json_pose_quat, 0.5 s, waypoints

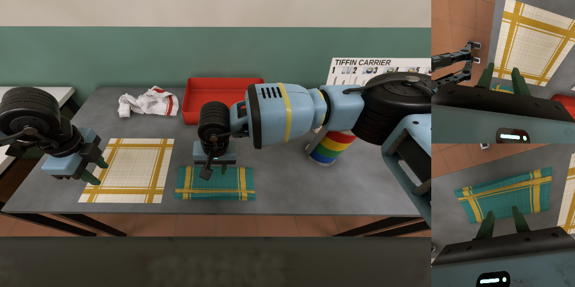R 416 2 99, 0 -1 -100, 0 100 -1, 38. L 373 313 162, 0 1 -100, 100 -1 0, 39. Base. Head 0 52. Camera 160 0 562, 62 0 -79, 0 -100 0
{"right": {"position": [0.416, 0.002, 0.099], "rotation": [0.001, -0.002, -1.000, 0.003], "gripper": 0.038}, "left": {"position": [0.373, 0.313, 0.162], "rotation": [0.005, -0.710, -0.705, -0.004], "gripper": 0.039}, "base": [0.000, 0.000, 0.000], "head": [0.001, 0.906]}

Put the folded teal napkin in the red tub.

{"right": {"position": [0.418, 0.003, 0.055], "rotation": [0.001, 0.003, -1.000, 0.003], "gripper": 0.047}}
